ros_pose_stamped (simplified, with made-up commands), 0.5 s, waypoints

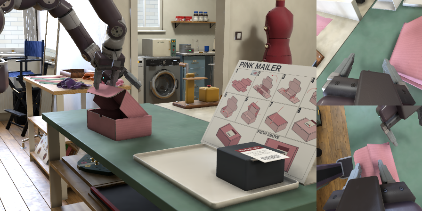R 504 19 172, 2 45 -89, 100 -6 -1, 51. L 656 100 126, 48 -56 -67, -87 -31 -37, 86. Base. Camera -126 -1273 357, 54 82 -18, 83 -55 0
right_pose: {position: {x: 0.5044, y: 0.0194, z: 0.1723}, orientation: {x: -0.709, y: -0.665, z: -0.166, w: 0.165}}
right_gripper: {position: 0.0511}
left_pose: {position: {x: 0.6561, y: 0.1002, z: 0.1259}, orientation: {x: 0.704, y: -0.582, z: 0.401, w: 0.069}}
left_gripper: {position: 0.0857}
base: {forward: 0.0000, left: 0.0000, turn_left: 0.000}

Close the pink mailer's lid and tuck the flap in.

right_pose: {position: {x: 0.5041, y: 0.0187, z: 0.1721}, orientation: {x: -0.709, y: -0.665, z: -0.166, w: 0.166}}
right_gripper: {position: 0.0510}
left_pose: {position: {x: 0.6808, y: 0.0232, z: 0.0946}, orientation: {x: 0.685, y: -0.633, z: 0.354, w: 0.067}}
base: {forward: -0.0001, left: -0.0001, turn_left: 0.000}
